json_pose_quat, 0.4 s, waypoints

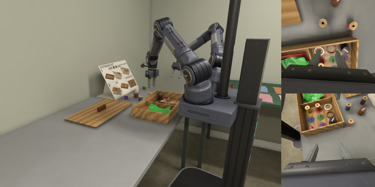R 427 -321 170, 0 59 -81, 100 0 0, 60. L 489 -56 135, 0 0 -100, -7 -100 0, 44. Base. Camera -265 1121 510, 56 -77 -30, -81 -59 1
{"right": {"position": [0.427, -0.321, 0.170], "rotation": [0.219, -0.671, -0.674, -0.218], "gripper": 0.060}, "left": {"position": [0.489, -0.056, 0.135], "rotation": [0.000, 0.999, -0.033, 0.002], "gripper": 0.044}, "base": [0.000, 0.000, 0.000]}

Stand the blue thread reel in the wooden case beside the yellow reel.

{"right": {"position": [0.426, -0.322, 0.170], "rotation": [0.219, -0.672, -0.674, -0.218]}, "left": {"position": [0.488, -0.056, 0.136]}, "base": [0.021, -0.058, 0.148]}
